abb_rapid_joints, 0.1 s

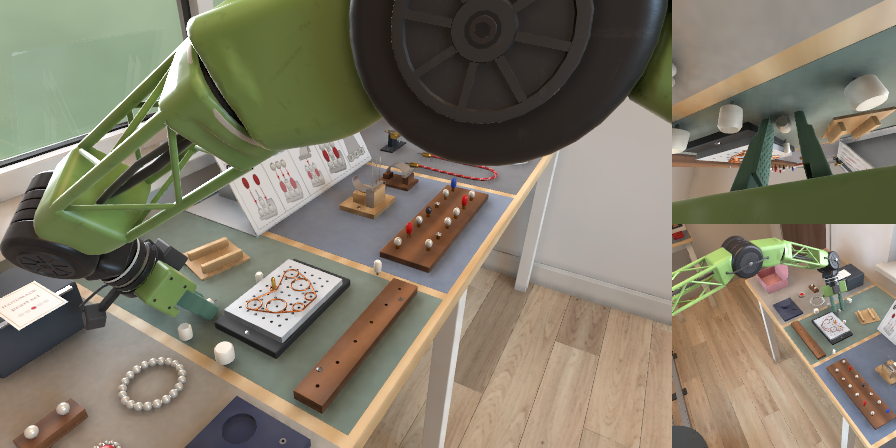R joints -9 81 42 -34 73 -55, 1122 29 5, -10 -56 -82, 98 -19 0, 28. Torso joints 741. Camera 673 360 446, 48 -72 -50, -84 -54 -2
MoveAbsJ [-8.6,81.4,41.9,-34.4,72.7,-55.5], vmax, fine, tool0;
g_MoveTo 28.1;
Set_torso [740.6];

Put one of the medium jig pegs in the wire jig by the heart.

MoveAbsJ [-8.6,81.3,42.2,-34.4,72.6,-55.4], vmax, fine, tool0;
g_MoveTo 21.1;
